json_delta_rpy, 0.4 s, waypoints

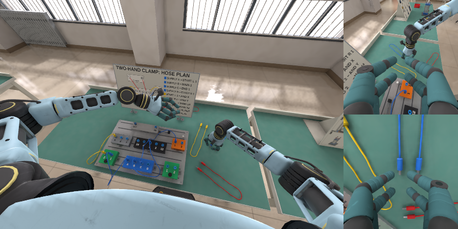R 457 -192 40, -1 1 -100, -56 -83 0, 21, tips 18 -19 131, 19 19 131, -19 19 131, -19 -19 131. L 455 60 339, 21 -84 -51, -97 -24 0, 13, tips 18 15 131, 19 -15 131, -19 -15 131, -19 14 131. Base. Camera 127 13 765, 58 11 -81, 18 -98 0

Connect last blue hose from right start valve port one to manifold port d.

{"right": {"position": {"x": 0.2, "y": 1.0, "z": -35.0}, "rotation": {"roll": -0.3, "pitch": -0.8, "yaw": -0.1}, "thumb": {"thumb_x": 0.0, "thumb_y": -0.2, "thumb_z": 0.1}, "index": {"index_x": 0.0, "index_y": 0.0, "index_z": -0.3}, "middle": {"middle_x": 0.0, "middle_y": 0.0, "middle_z": -0.4}, "ring": {"ring_x": 0.0, "ring_y": 0.0, "ring_z": -0.3}}, "left": {"position": {"x": 0.5, "y": -0.5, "z": 1.6}, "rotation": {"roll": -0.4, "pitch": -0.2, "yaw": 0.5}, "thumb": {"thumb_x": 0.0, "thumb_y": 0.6, "thumb_z": 0.6}, "index": {"index_x": 0.0, "index_y": -0.2, "index_z": 0.7}, "middle": {"middle_x": 0.0, "middle_y": -0.4, "middle_z": 0.1}, "ring": {"ring_x": 0.0, "ring_y": 0.4, "ring_z": 0.1}}, "base": {"forward": 0.0, "left": 0.1, "turn_left": 0.0}}
